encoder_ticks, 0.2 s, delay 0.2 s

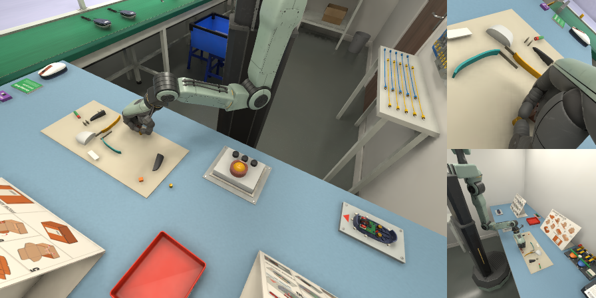R joints 64 -5 115 -25 -83 42, 211 -425 12, 0 0 -100, -32 -95 0, 0, tips 22 43 128, 25 67 130, 8 53 86, -13 48 76. Torso joints 650. Base. Camera 766 -152 621, -64 6 -76, -4 99 11
2772,1996,3360,1763,1098,2523,0,22,43,128,25,67,130,8,53,86,-13,48,76,650,0,0,2048

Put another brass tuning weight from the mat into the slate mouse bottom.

2772,2009,3399,1765,1053,2501,0,23,48,127,26,64,130,8,53,79,-13,49,71,650,0,0,2048
